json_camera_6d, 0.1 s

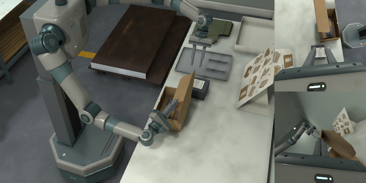R 209 55 1733, 62 -71 33, 57 70 44, 2. L 347 -161 1892, -11 90 42, -94 -23 26, 39. Base. Camera 2290, -4 -71 -71
{"right": {"position": [0.209, 0.055, 1.733], "rotation": [0.538, 0.086, -0.838, 0.566, 0.700, 0.436], "gripper": 0.002}, "left": {"position": [0.347, -0.161, 1.892], "rotation": [-0.327, 0.364, -0.872, -0.939, -0.229, 0.257], "gripper": 0.039}, "base": [0.000, 0.000, 0.000]}

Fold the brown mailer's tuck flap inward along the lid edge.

{"right": {"position": [0.203, 0.045, 1.728], "rotation": [0.653, 0.278, -0.705, 0.319, 0.743, 0.588], "gripper": 0.003}, "left": {"position": [0.346, -0.161, 1.891], "rotation": [-0.327, 0.364, -0.872, -0.939, -0.229, 0.257], "gripper": 0.039}, "base": [0.000, 0.000, 0.000]}
